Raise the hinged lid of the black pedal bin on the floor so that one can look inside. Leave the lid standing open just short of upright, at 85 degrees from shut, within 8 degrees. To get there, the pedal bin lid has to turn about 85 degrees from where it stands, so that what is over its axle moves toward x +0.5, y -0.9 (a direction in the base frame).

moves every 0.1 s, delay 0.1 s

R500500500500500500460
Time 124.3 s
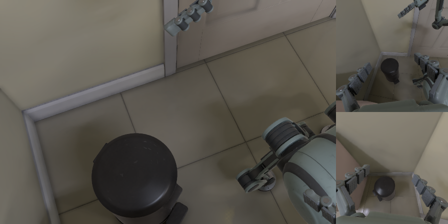C566 R495624359423553465474524593116e562658430 L533620267450547573580493559116e633622185

R499503499500500500460
R497508497501499500460
R494518494502499499460
R492529491502498498460
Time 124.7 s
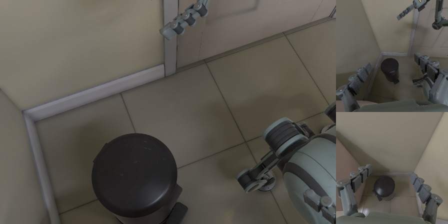C566 R494627358423553465473523594101e563659430 L533620267450547573580493559116e633622185

R491538487503497498460
R492544485503497497460
R496547483504497497460
R500549482504496497460
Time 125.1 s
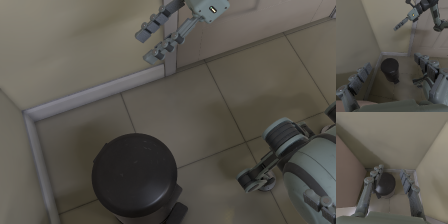C566 R490644352427558464470520593043e567663430 L533620267450547573580493559116e633622185

R504548481504496497464
R507547481505496497500
R511547480505496497500e507507498
R514546481504496496500e507509497
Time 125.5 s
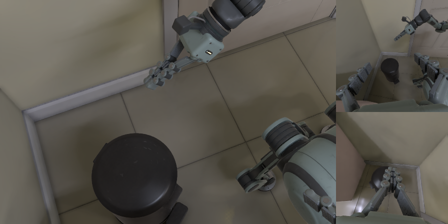C566 R492666343432564465466514593000e572666430 L533620267450547573580493559116e633622185

R517545481504496496500e506507497
R519545481505496496500e505509497
R520544481505496497500e504510495
R521543482504496497500e505512493
